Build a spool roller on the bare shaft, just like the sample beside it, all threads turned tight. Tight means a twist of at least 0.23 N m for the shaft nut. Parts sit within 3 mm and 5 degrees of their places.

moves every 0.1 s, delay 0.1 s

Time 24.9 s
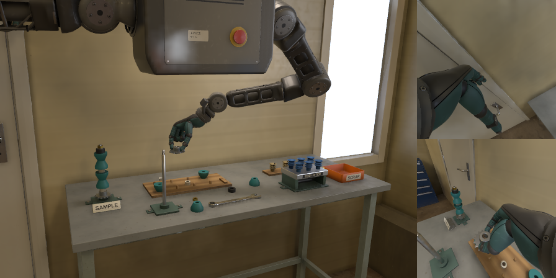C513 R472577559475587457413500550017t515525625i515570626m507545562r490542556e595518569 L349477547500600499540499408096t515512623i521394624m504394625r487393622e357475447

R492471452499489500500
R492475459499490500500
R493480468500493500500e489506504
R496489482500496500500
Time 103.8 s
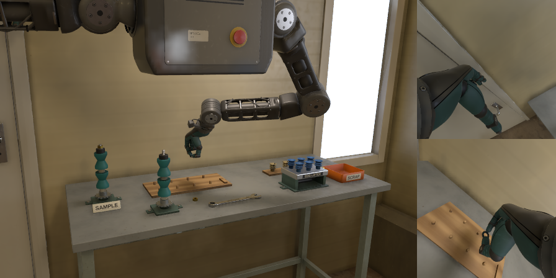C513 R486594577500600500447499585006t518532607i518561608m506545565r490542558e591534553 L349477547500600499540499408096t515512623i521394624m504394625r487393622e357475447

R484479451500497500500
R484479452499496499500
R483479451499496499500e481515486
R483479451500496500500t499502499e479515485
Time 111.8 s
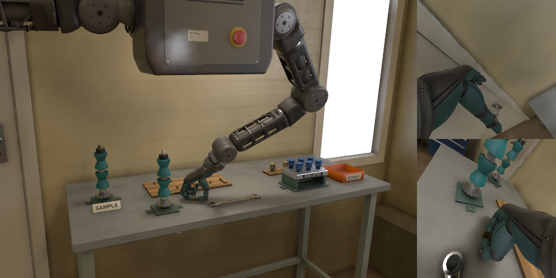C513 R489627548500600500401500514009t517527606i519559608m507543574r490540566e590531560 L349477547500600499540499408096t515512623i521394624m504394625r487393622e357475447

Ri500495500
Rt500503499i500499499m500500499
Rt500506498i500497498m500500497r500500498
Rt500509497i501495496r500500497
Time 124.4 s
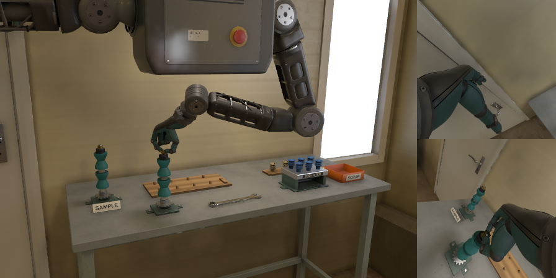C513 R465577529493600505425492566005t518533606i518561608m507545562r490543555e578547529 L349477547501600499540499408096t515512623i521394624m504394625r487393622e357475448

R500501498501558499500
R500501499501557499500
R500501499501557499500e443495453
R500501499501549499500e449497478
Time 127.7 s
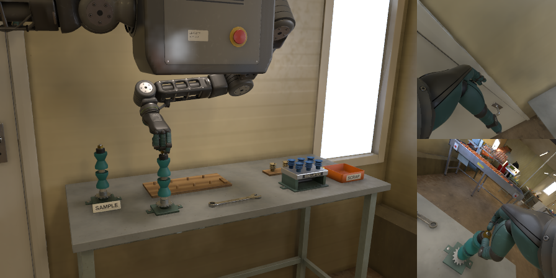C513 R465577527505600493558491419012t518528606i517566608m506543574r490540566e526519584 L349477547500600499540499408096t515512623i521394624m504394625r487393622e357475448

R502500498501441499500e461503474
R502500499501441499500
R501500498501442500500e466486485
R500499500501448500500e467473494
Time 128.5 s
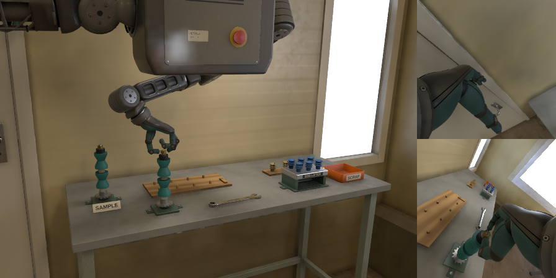C513 R466577527508600503593492535012t518528606i517566608m506543574r490540566e500510574 L349477547500600499540499408096t515512623i521394624m504394625r487393622e357475447

Rt500505501i501495500
R501500500
R502500501500501500500t500504500i501495500
R501500501500502500500t500501500i501494500
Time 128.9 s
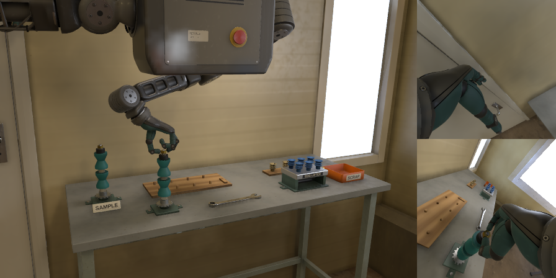C513 R466577527508600503593491535007t518531607i518563608m506544574r490540566e500510574 L349477547500600499540499408096t515512623i521394624m504394625r487393622e357475447

R500500501500503500500t499497500
R500500500500504500500t500499499i500499499
R500500500500512500500t501503498i500497497m500500499r500500499
R499500500500531500500t501508496i500494496m500500497r500500497e520520502
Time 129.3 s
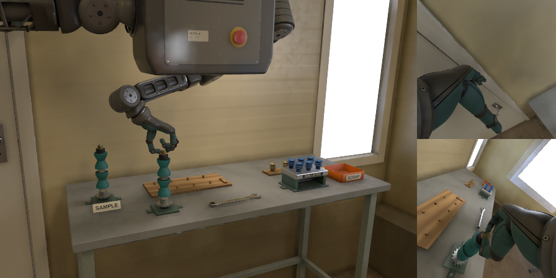C513 R466577528508600503594491532007t517529607i519559609m506544574r490540566e500510575 L349477547500600499540499408096t515512623i521394624m504394625r487393622e357475448

R498500501500549500500t501509496i501492496e534530503
R499501501500558500500m500500497r500500497e539525508
R499501502500559500500t501509496i502490495m500500497r500500497
R499501502500559500500m500500497e546514514
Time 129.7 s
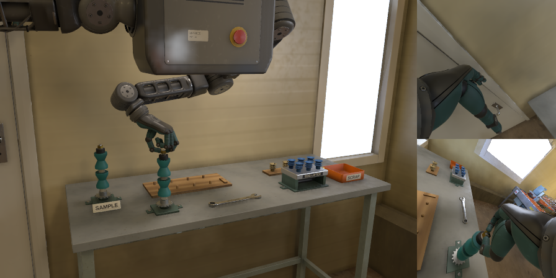C513 R465577527508600497593491464005t517532606i518560608m506544570r490540562e515521577 L349477547500600499540499408096t515512623i521394624m504394625r487393622e357475448

R500501502500559500500m500500497r500500497
R500501503500559500500
R501502503500559500500m500500497r500501497
R501502503500559500500
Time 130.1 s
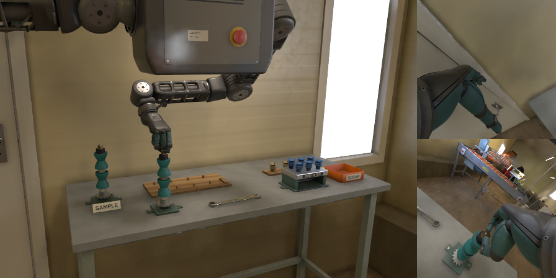C513 R465577527504600492546491412005t517532606i518560608m506544567r490540559e531525580 L349477547501600499540499408096t515512623i521394624m504394625r487393622e357475448

R501502503500559500500m500500497r500501498
R502502503501559501500
R502502502501558501500m500501498r500501499
R502501502501556501500
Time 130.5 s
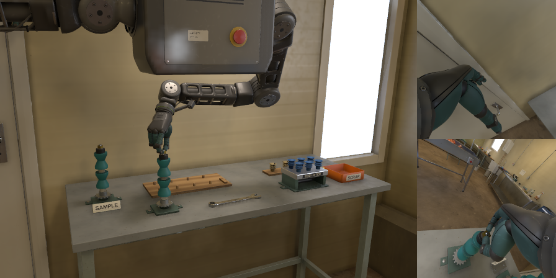C513 R464577528497600492457492410005t518533606i518561608m506544564r490541557e563530576 L349477547501600499540499408096t515512623i521394624m504394625r487393622e357475448

R502501502500554501500
R502501501500553501500r500501499
R502501500500552501500
R502501500501551500500
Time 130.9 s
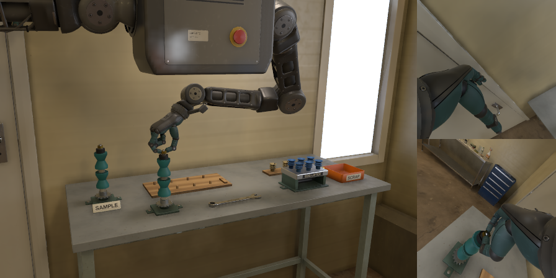C513 R464577529492600496407491464005t518533606i518561608m506545563r490543556e579537560 L349477547501600499540499408096t515512623i521394624m504394625r487393622e357475448

R502501499501551500500
R502501499501553500500
R502502499501556500500
R501502499501558500500
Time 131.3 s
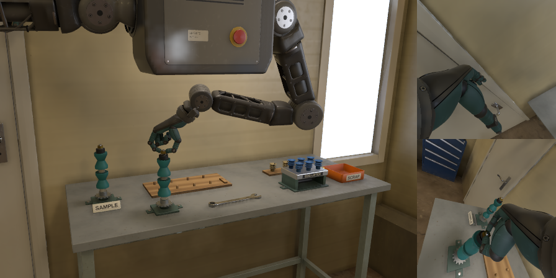C513 R465577529492600501404492526005t518533606i518561608m506545563r490543556e581544538 L349477547501600499540499408096t515512623i521394624m504394625r487393622e357475448

R501501499501559500500e467509419
R501501498501559500500
R500501498502559500500e449499436
R500501498501559499500e442496450
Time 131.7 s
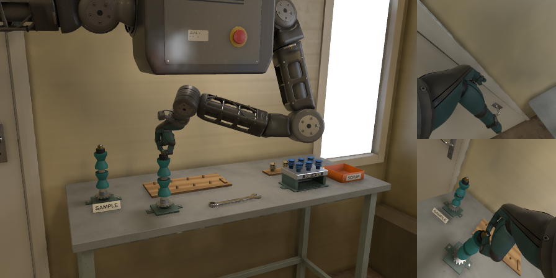C513 R465577529495600506453492588005t518533606i518560608m506545563r490543556e570549505 L349477547500600499540499408096t515512623i521394624m504394625r487393622e357475448

R500501499501560499500e437500479
R499501499501549499500t500507497i502488494e447503501
R499500500501527499500
R500500500500509500500
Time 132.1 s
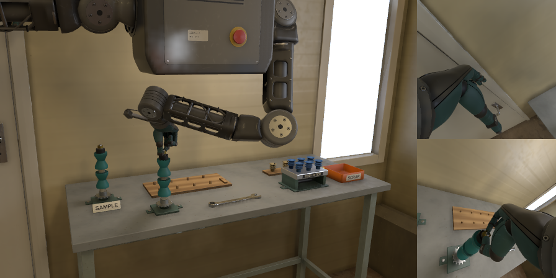C513 R466577528503600508534491594005t517533606i518560608m506545563r490543556e545549494 L349477547500600499540499408096t515512623i521394624m504394625r487393622e357475448

hold
hold
R500500501500497500500t500504499i501493497e502503510
R500500501500490500500t500501500i500499500e508506517
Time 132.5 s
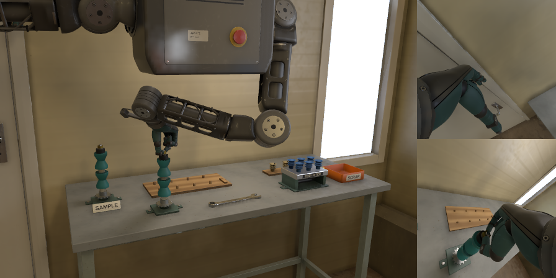C513 R466577528503600508537492593005t518532606i518560608m506545563r490543556e545548494 L349477547500600499540499408096t515512623i521394624m504394625r487393622e357475448

R500501501500472500500t500498500i500502500e528504512
R500501502500454499500t500496500i500504500e547502515
R501500501500443499500t500495501i500505500
R499498502500440500500
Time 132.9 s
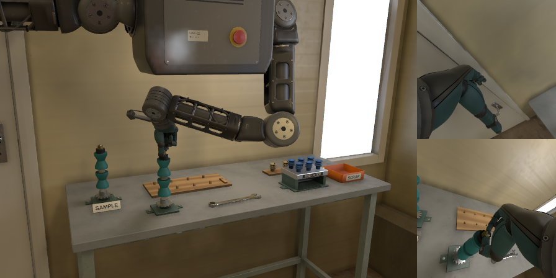C513 R466578529500600508494492599010t518530606i518563608m506545563r490543556e561550503 L349477547501600499540499408096t515512623i521394624m504394625r487393622e357475448

R498498502500440501500t499499500i499503500m500499503r500499503e551497563
R498498501500440501500t500500499m500499507r500498506
R498498501500441501500m500498507r500497507e534485578
R498498501499441501500m500500506r500498506
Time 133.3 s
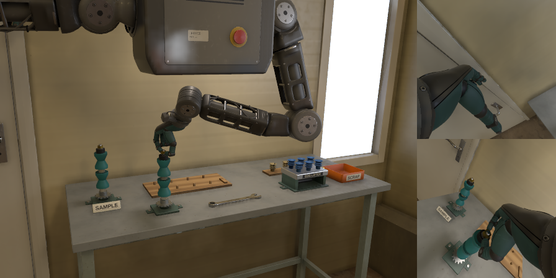C513 R465578529495600506430492570013t517527607i517566608m506544566r490542558e575549522 L349477547500600499540499408096t515512623i521394624m504394625r487393622e357475448

R498498500499442500500m500500505r500500504
R498498500499444500500r500500503
R498498499499446501500i500499499
R498498500499448501500
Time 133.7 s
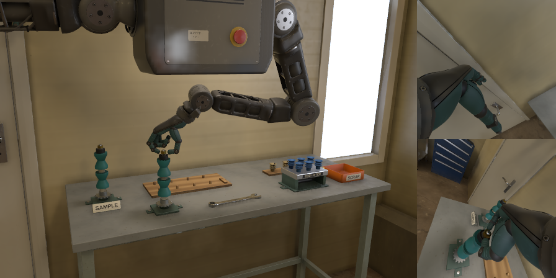C513 R465578529493600500400493499013t518527606i517567608m506543573r490540565e580540553 L349477547500600499540499408096t515512623i521394624m504394625r487393622e357475448

R499498500499448501500
R498499500499447500500
R498499500499445500500
R498499499499442500500
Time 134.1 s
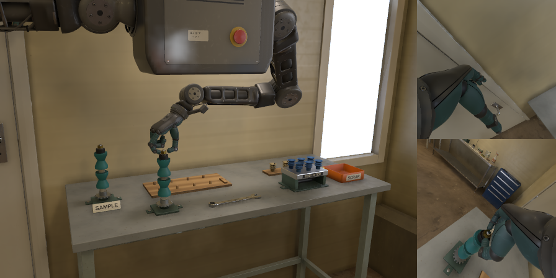C513 R465578529494600495425492434013t518527606i517566608m506543574r490540566e569528577 L349477547500600499540499408096t515512623i521394624m504394625r487393622e357475448

R499498497499441500500
R499498497499440500500
R499499497499440500500
R500499497500440500500
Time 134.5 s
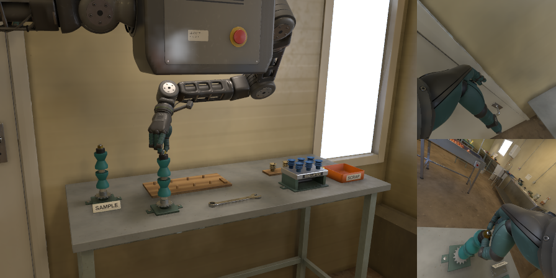C513 R465577528500600492495492400013t518527606i517566608m506543574r490540566e547522585 L349477547500600499540499408096t515512623i521394624m504394625r487393622e357475448

R500499497500440500500e434484494
R501499498500440500500
R501500499500440500500
R502500499500440499500e458500477
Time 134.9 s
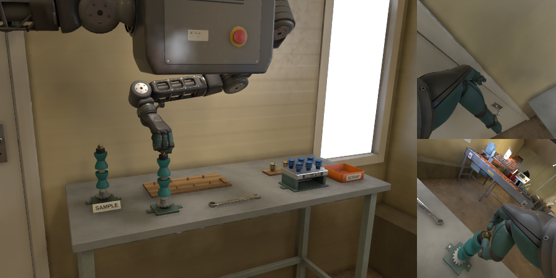C513 R465577528505600493570492429013t518527606i517566608m506543574r490540566e521517583 L349477547500600499540499408096t515512623i521394624m504394625r487393622e357475448

R502500499501441499500e467506474
R501500498501442500500e467492482
R501499499501450500500e469477493
R500499501501471500500
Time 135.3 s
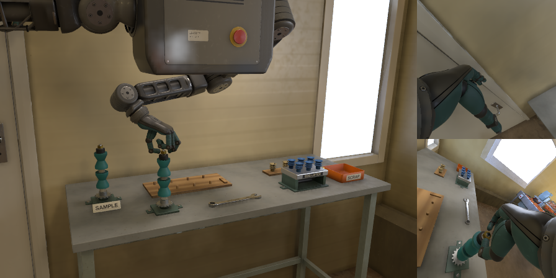C513 R466577527508600501599492513013t518527606i517566608m506543574r490540566e503513575 L349477547500600499540499408096t515512623i521394624m504394625r487393622e357475448

R501500500500490500500
hold
hold
R500500499500501500500t500505500i501495500
